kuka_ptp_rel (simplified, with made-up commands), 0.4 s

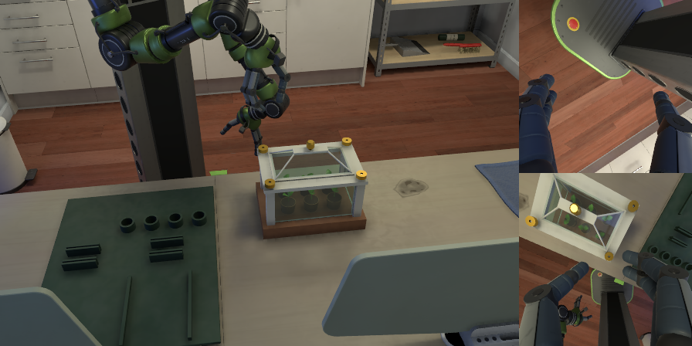R joints -30 15 105 30 -91 119, 512 70 1063, 21 -1 -98, 8 -100 2, 44, tips 0 -31 145, 12 30 146, -12 30 146. L joints 34 -10 45 0 -95 0, 78 218 636, -28 -20 -94, -77 -53 34, 126, tips 0 75 145, 12 -74 147, -12 -74 147. Torso joints 758. Base. Camera 1343 -454 1640, -67 40 -63, 53 85 -3

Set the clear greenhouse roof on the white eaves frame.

END
